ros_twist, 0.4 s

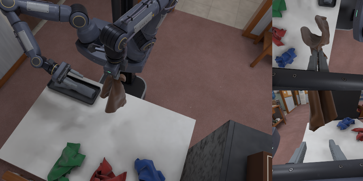R 398 -43 1032, 0 97 -24, 100 0 0, 55. L 410 198 1249, 0 0 -100, -100 0 0, 2. Base. Camera 799 403 1940, -45 -13 -88, -36 93 5

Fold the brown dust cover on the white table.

right_twist: {linear: {x: 0.003, y: -0.003, z: -0.071}, angular: {x: 0.34, y: 0.01, z: 0.00}}
right_gripper: {position: 0.055}
left_twist: {linear: {x: 0.002, y: -0.026, z: 0.007}, angular: {x: 0.00, y: 0.00, z: 0.00}}
left_gripper: {position: 0.000}
cmd_vel: {linear: {x: 0.000, y: 0.000}, angular: {z: 0.000}}
